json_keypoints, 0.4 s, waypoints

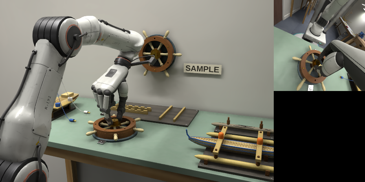R 528 -12 58, 0 0 -100, -96 29 0, 13, tips 22 43 176, 22 91 179, 9 64 89, -15 60 80, -31 60 72. Base. Camera -350 -477 436, 89 38 -27, 38 -92 -3
{"arm": {"points": [528.0, -11.8, 177.8, 544.3, -16.9, 57.8, 512.3, -7.2, 57.7], "thumb": [21.9, 42.8, 176.1], "index": [21.9, 90.5, 178.9], "middle": [9.2, 64.5, 89.0], "ring": [-14.6, 60.4, 79.9], "little": [-31.4, 59.8, 72.3]}, "base": [0.0, 0.0, 0.000]}

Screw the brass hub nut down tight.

{"arm": {"points": [528.3, -12.0, 178.2, 548.8, -7.0, 58.3, 508.2, -16.1, 58.2], "thumb": [22.0, 36.8, 176.1], "index": [21.9, 96.5, 177.9], "middle": [9.2, 63.5, 95.7], "ring": [-14.6, 58.4, 85.9], "little": [-30.5, 57.5, 77.7]}, "base": [-0.1, 0.0, 0.000]}
